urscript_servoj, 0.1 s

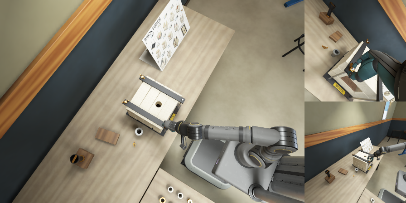R joints 24 12 44 107 -34 33 39, 519 117 243, 0 -1 -100, 100 3 0, 6, tips 13 26 103, 13 53 103, 6 36 58. Torso joints 580. Base. Camera 523 280 1243, 14 -23 -96, -86 -51 0
servoj([0.4241, 0.2132, 0.7764, 1.8590, -0.5960, 0.5737, 0.6747])
rq_move(235)
set_thumb([0.013, 0.026, 0.103])
set_index([0.013, 0.053, 0.103])
set_middle([0.006, 0.036, 0.058])
set_torso([0.580])
set_base([0.000, 0.000, 0.0000])

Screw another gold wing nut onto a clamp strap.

servoj([0.3376, 0.3174, 0.7469, 1.7771, -0.7020, 0.5956, 0.7436])
rq_move(193)
set_thumb([0.012, 0.017, 0.104])
set_index([0.013, 0.062, 0.106])
set_middle([0.006, 0.036, 0.062])
set_base([0.000, -0.001, -0.0022])
